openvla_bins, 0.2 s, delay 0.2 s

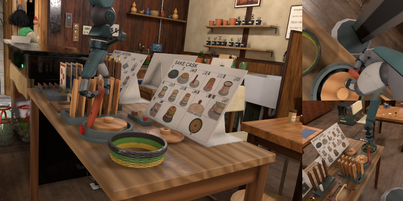R -146 -25 871, 38 81 45, -76 55 -35, 15, tips 16 46 122, 23 75 100, 4 76 106. Base. Camera 323, 9 -98 -20

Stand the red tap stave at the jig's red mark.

128 128 128 128 128 128 0 130 133 125 128 128 128 128 128 128 128 128 128
